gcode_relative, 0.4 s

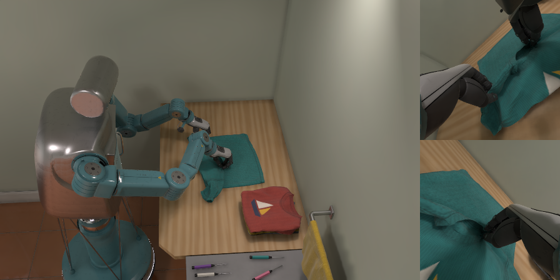R 585 70 791, 0 0 -100, 100 5 0, 0, tips 15 44 122, 22 56 125, 4 54 124. L 512 233 807, 0 0 -100, -100 -8 0, 0, tips 16 -42 123, 21 -56 125, 4 -56 124. Base. Camera 335 -1179 2220, 11 70 -71, 99 -14 2

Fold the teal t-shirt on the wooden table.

T1 G91 G1 X-4.4 Y-1.6 Z25.4 A0.0 B0.0 C0.5 S0.0
T2 G91 G1 X0.4 Y1.3 Z19.4 A0.0 B0.0 C-1.4 S0.6
